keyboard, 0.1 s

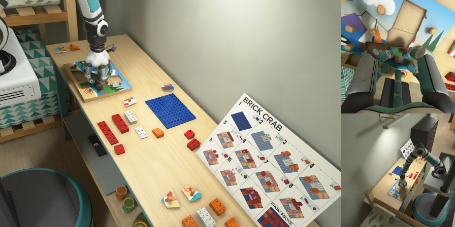R -216 737 997, 0 100 0, 1 0 -100, 44, tips 0 -30 147, 28 -9 146, 18 25 146, -18 24 147, -30 -9 146. Base. Camera 792, 11 67 74, 99 -16 0

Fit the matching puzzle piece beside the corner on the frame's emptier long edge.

> d5 r11 s9 e1 z3 middle -1 -2 0
